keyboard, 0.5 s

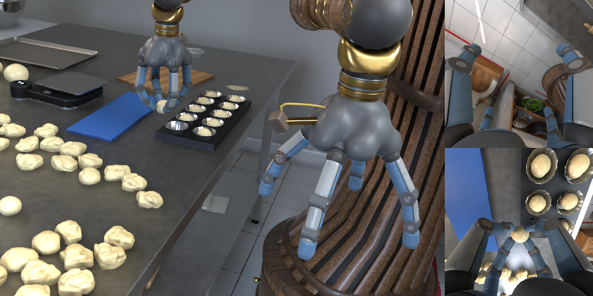R -112 462 1230, -1 100 0, 46 0 -89, 34, tips 0 -26 178, 27 0 178, 0 27 178, -27 0 178. L 200 378 626, 0 100 0, -87 0 50, 195, tips 0 110 179, 110 0 179, 0 -110 179, -110 0 179. Base. Camera 543, 4 42 90, 100 -9 0

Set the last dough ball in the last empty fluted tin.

R> d36 f27 s22 x2
